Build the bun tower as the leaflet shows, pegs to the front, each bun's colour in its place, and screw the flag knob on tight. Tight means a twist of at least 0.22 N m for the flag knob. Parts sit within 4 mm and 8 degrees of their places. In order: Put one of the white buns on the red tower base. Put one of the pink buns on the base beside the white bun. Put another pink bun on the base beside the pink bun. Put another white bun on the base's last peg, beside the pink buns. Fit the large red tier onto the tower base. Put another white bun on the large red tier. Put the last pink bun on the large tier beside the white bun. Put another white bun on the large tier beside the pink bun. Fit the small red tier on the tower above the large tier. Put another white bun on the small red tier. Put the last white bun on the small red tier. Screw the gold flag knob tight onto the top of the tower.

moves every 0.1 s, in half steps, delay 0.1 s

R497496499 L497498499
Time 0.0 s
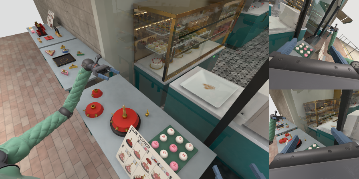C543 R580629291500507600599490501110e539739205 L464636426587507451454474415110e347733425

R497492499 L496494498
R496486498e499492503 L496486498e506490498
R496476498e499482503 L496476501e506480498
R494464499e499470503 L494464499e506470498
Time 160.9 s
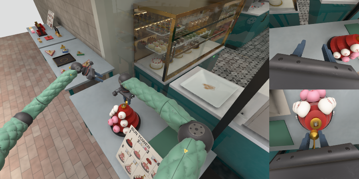C543 R480688414500600501424500565029e549614307 L428682476575564517523500403056e308689376

R478492485500478500500
R487502492500482500500
R492508496500486500500
R497506495
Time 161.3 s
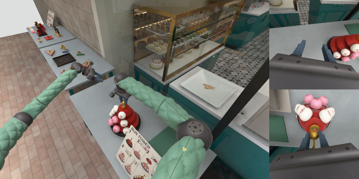C543 R476687412500600501415500553029e549614308 L428682476575564517523500403056e309689376

hold
hold
hold
R501498497
R499502498498500501500
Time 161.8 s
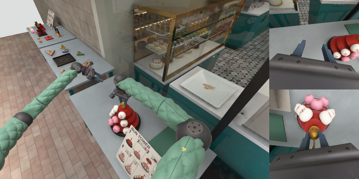C543 R476688412500600500414500551029e548615308 L428682476575564517523500403056e308689376

R499504498
R501504497
R502506496
R502508496
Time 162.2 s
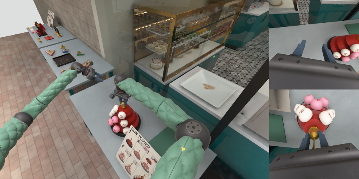C543 R475690412500600500414500551029e548616308 L428682476575564517523500403056e308689376

R501510497
R501510497
hold
hold
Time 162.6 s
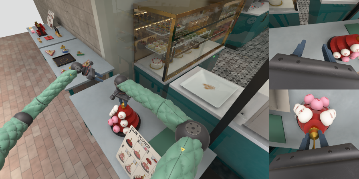C543 R476693412500600500414500551029e548618308 L428682476575564517523500403056e308689376

hold
R499498498500526500500
R499498498500558500500
R499498498502582499500
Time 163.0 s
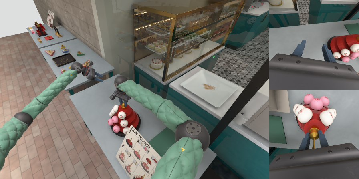C543 R476693412500600500422500562029e548618309 L428682476575564517523500403056e309689376

R499498498500598500500
R499498498500608500500e487498509
R499498498500608500500
R498498497500608500500
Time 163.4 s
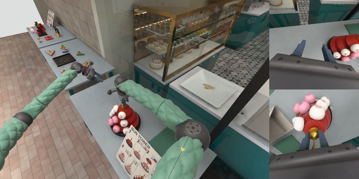C543 R476693412500600500484500599029e548615309 L428682476575564517523500403056e309690376

R498498497500610500500
R498498497500608500500
R498498497500606500500e483498514
R498498497500608500500
